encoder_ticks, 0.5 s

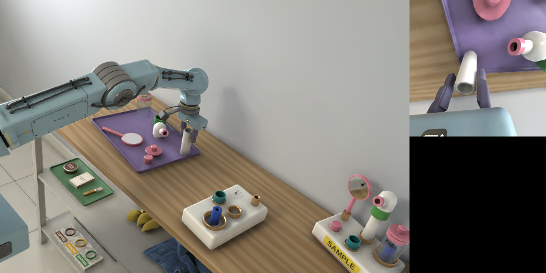R joints 6 73 15 37 -40 85 -21, 776 -17 79, 0 0 -100, 0 100 0, 41. Torso joints 542. Base. Camera -111 -779 818, 67 51 -53, 68 -72 17
2111,2877,2221,2466,1591,3019,1809,41,542,0,0,2048

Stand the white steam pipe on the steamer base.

2113,2881,2221,2467,1593,3012,1810,23,542,0,0,2048
